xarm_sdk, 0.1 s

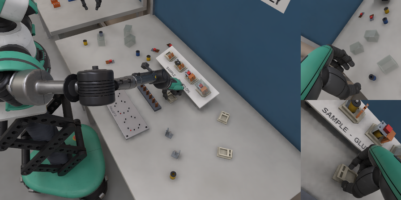R 610 -178 18, 0 0 -100, 95 30 0, 16, tips 15 24 124, 15 68 126, 6 43 69, -10 40 61, -21 39 55. L 377 412 185, 1 0 -100, -97 26 -1, 39, tips 15 -20 124, 21 -74 125, 4 -74 125, -12 -75 122, -28 -77 109. Base. Camera 266 -811 846, 23 59 -77, 94 -34 2
right.set_servo_cartesian([610.0, -178.4, 18.5, 179.8, 0.1, 107.7])
right.set_gripper_position(145)
right.move_thumb(15.2, 24.3, 124.3)
right.move_index(14.8, 68.0, 125.5)
right.move_middle(6.1, 43.4, 68.9)
right.move_ring(-9.7, 39.7, 60.8)
right.move_little(-20.7, 39.2, 55.1)
left.set_servo_cartesian([376.5, 412.1, 185.4, -179.6, 0.2, -105.0])
left.set_gripper_position(349)
left.move_thumb(15.0, -19.7, 124.4)
left.move_index(21.0, -73.9, 125.4)
left.move_middle(4.1, -74.2, 125.3)
left.move_ring(-12.4, -75.1, 121.7)
left.move_little(-27.5, -76.9, 109.2)
base.move(0.0, 0.0, 0.0)

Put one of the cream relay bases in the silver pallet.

right.set_servo_cartesian([609.8, -179.3, 19.1, 179.8, 0.1, 107.6])
right.set_gripper_position(12)
right.move_thumb(16.2, 39.0, 121.1)
right.move_index(16.6, 54.3, 122.2)
right.move_middle(6.1, 43.4, 66.9)
right.move_ring(-9.7, 39.8, 58.6)
right.move_little(-20.6, 39.2, 53.6)
left.set_gripper_position(351)
left.move_thumb(15.2, -19.3, 124.5)
left.move_index(20.9, -73.8, 125.5)
left.move_middle(4.1, -74.8, 125.3)
left.move_ring(-12.4, -75.5, 121.6)
left.move_little(-27.3, -77.2, 109.1)
